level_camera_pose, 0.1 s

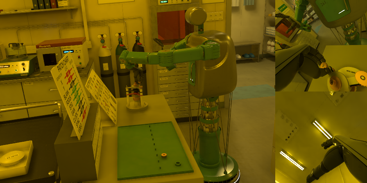R 89 354 2179, -93 -36 -6, 36 -93 2, 96, tips 15 -12 123, 21 106 124, 4 106 125. L -34 532 1834, 1 100 0, -55 0 -83, 20, tips 18 -29 124, 24 -63 125, 7 -64 125. Base. Camera 702, -2 31 95, 100 8 0
R522589795407464494536407502096t500500500i500500500m500500500 L491633709501600500445500417020t500500500i500500500m500500500 B500500500

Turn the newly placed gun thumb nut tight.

L491632708500600499449499414022t500501500i500497500m500499500
